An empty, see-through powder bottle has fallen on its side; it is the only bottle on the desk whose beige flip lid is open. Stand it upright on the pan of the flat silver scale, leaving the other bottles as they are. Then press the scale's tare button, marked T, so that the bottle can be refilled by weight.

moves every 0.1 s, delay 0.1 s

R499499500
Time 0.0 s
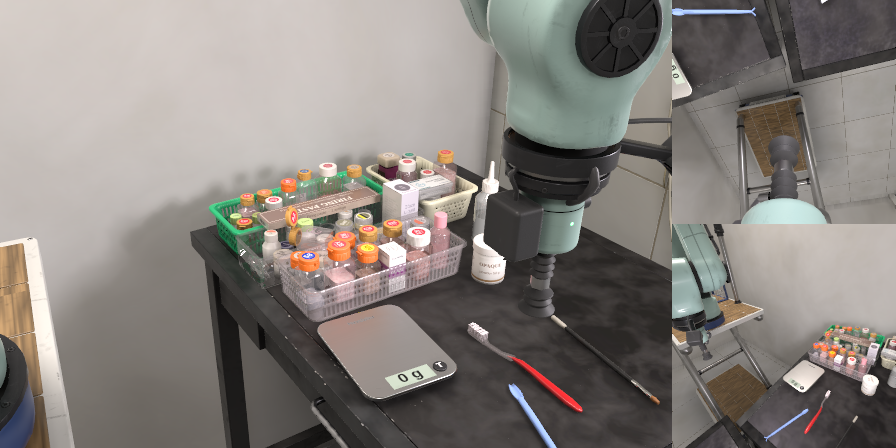C528 R532569352500600500542500409040e469449354

R497499504500499500500
R495499510500497500500
R492499518500496500500
R490499527500496500500
R487500535500496500500
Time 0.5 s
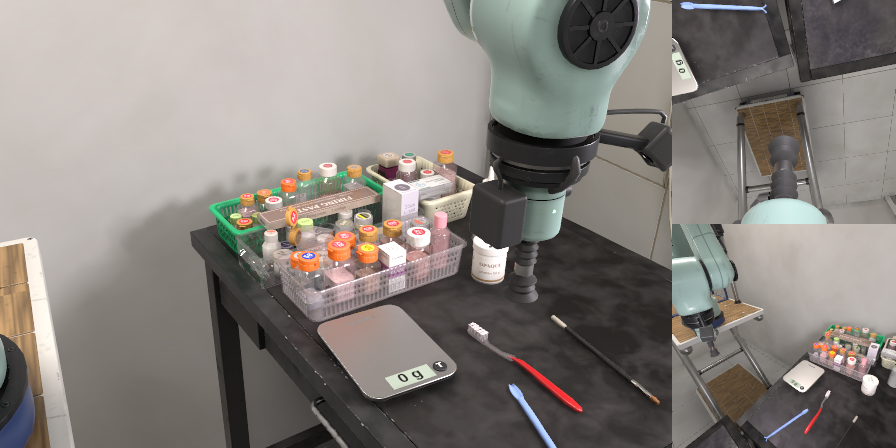C528 R529569360500600500547500412040e467449357

R484502541500496500500
R483503545500496500500
R482504548500496500500
R482505549500496500500
R482505549501496500500
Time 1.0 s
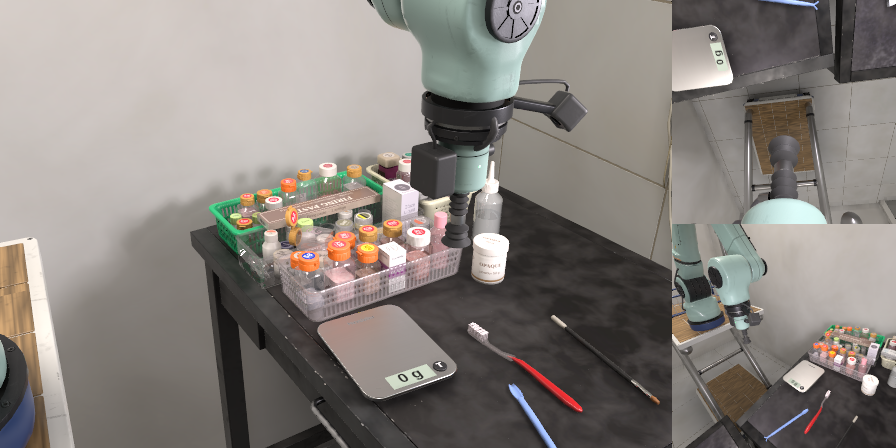C528 R520571385500600499553500415040e463449367

R482506548501496499500
R482507548500497499500
R483508549500497500500
R483509548500496500500
R482510547500496500500
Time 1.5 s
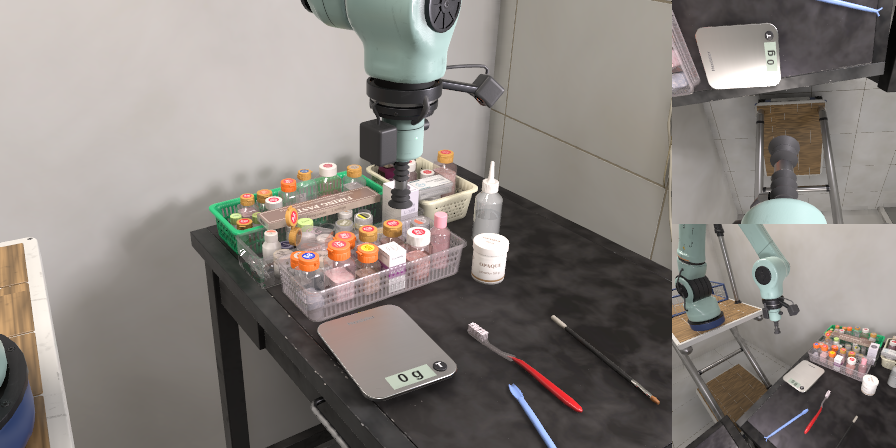C528 R511576413500600499559499419040e461453381

R482511547501496500500
R483512547501496500500
R483512547500496500500
R483513547500496500500
R483514546501496500500
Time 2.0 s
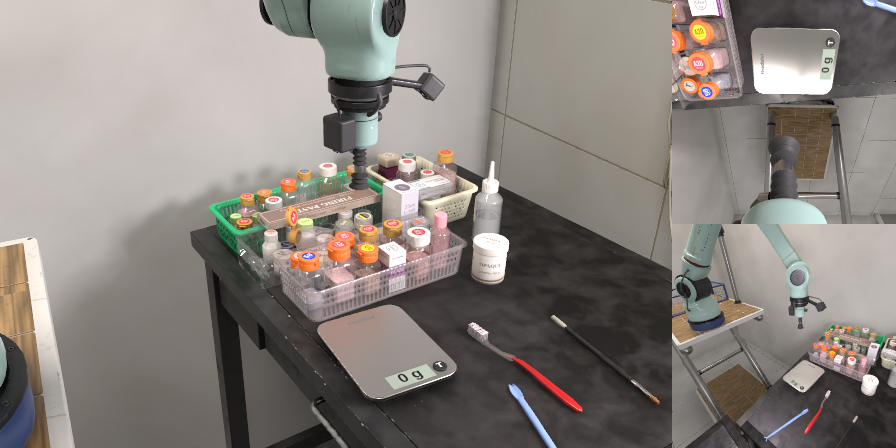C528 R503583437500600499565500424040e460460393

R483516546501496500500
R483517545500496500500
R483518544500496500500
R484520544501496500500
R485521541501496499500
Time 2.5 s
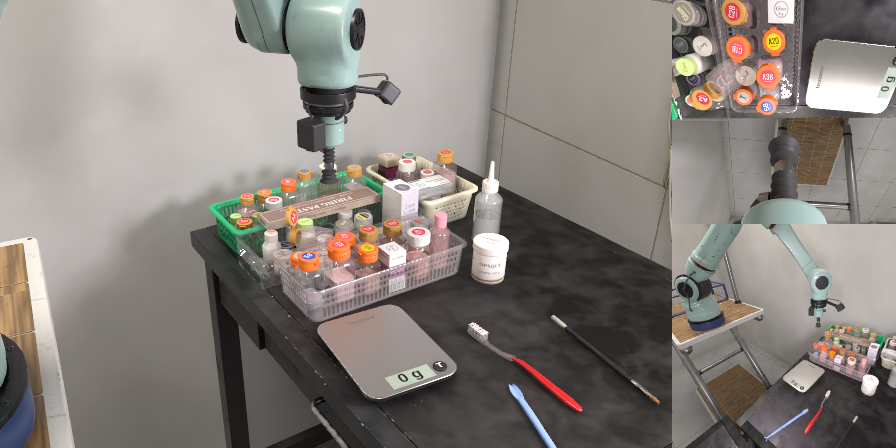C528 R493594465500600500571500429040e457475412

R486522537501496499500
R488522530501496500500
R492521522500496500500
R494518514500496500500
R496514507501496500500
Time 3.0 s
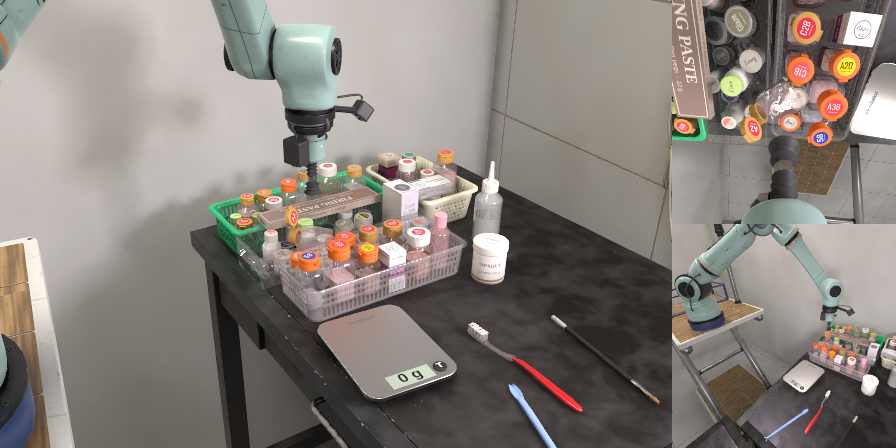C528 R487606480500600499576500435040e456489423

R499507502
R500502499
hold
hold
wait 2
R499498499
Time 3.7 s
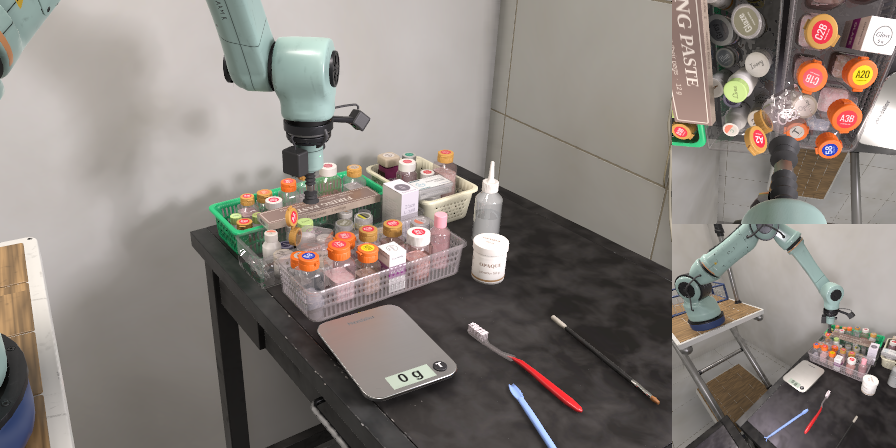C528 R487609481500600500577500437040e457490424

R499497498
hold
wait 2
R499504499
R499510499
R500512499
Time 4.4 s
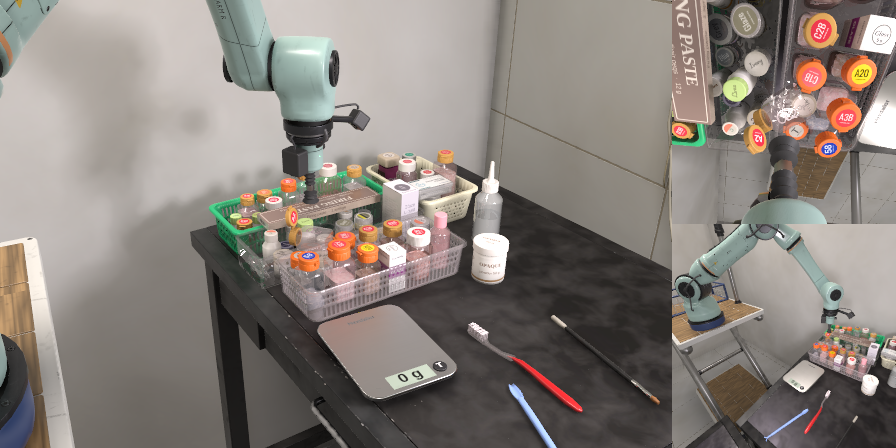C528 R487610481500600500577500437040e457492425

R500512499
R499512499
R499512500500499500460
R500512499
R500511499
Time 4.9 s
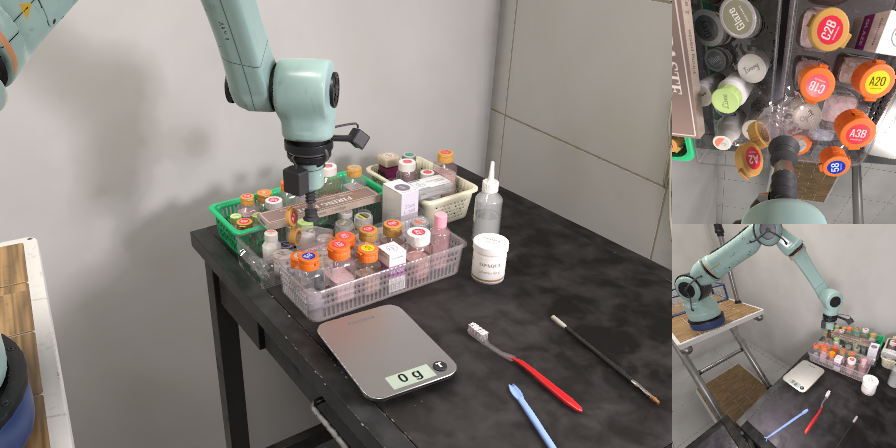C528 R487617481500600500578500437040e457496427

R499507499
R499504499
R499501499
hold
R499495500
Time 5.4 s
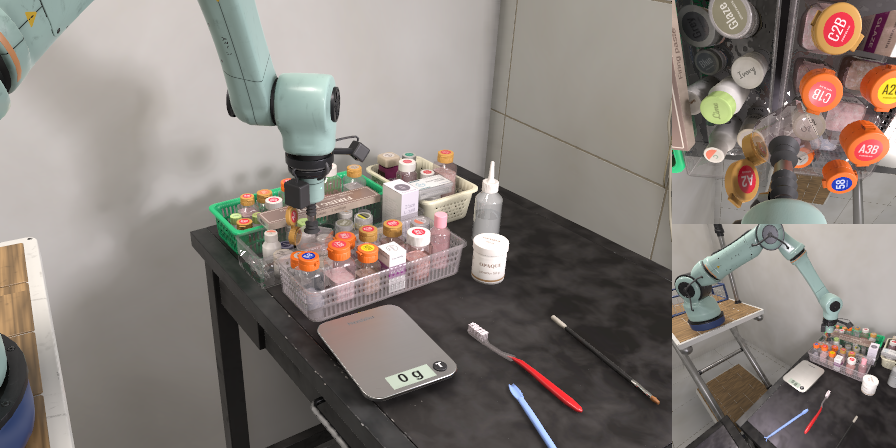C528 R487621481500600500578500437000e458499428

R500489500
R500482499
R499478499
R499476500
R499477499
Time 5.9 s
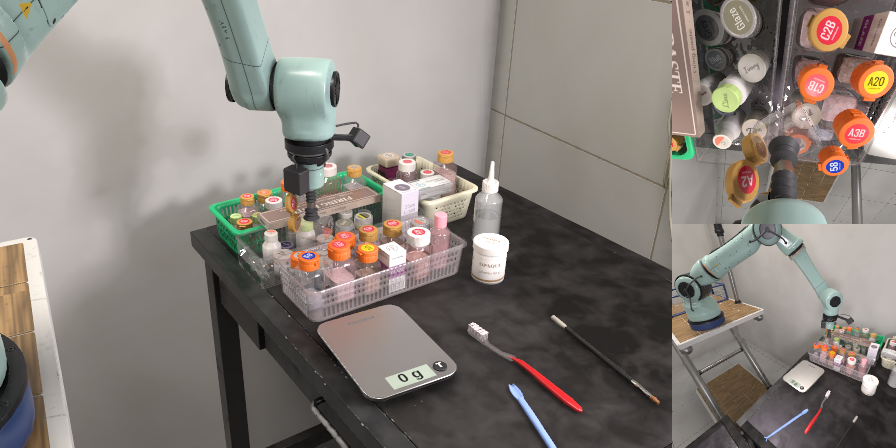C528 R487613481500600500578500437000e457492425

R500481499
R500487499
R499493500
R499497500
hold
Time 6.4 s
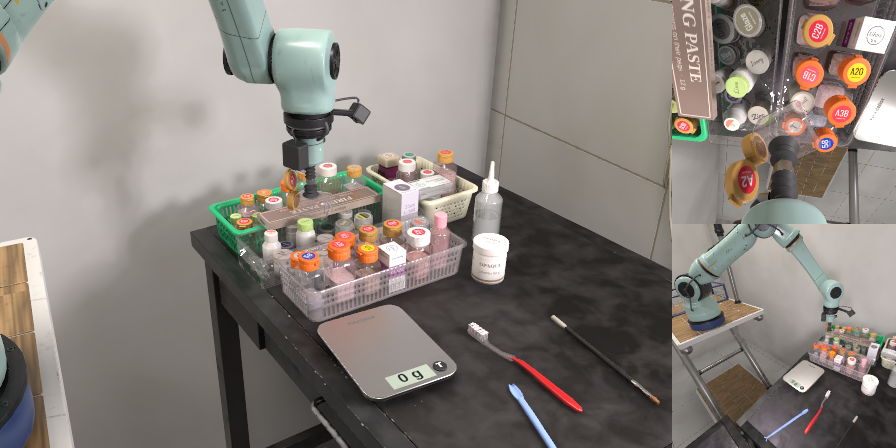C528 R487606481500600500578500437000e456488423

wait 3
R499500500
hold
hold
R499499500
hold
hold
R502495494499502503500
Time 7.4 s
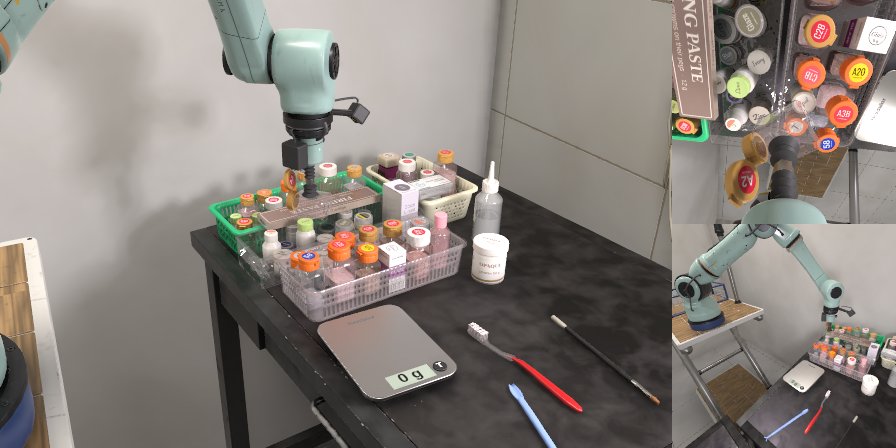C528 R487606481500600500578500437000e456489423

R505491488499504508500
R508489483499505513500
R510489479499506517500
R511489477501506518500
R511491476502506518500
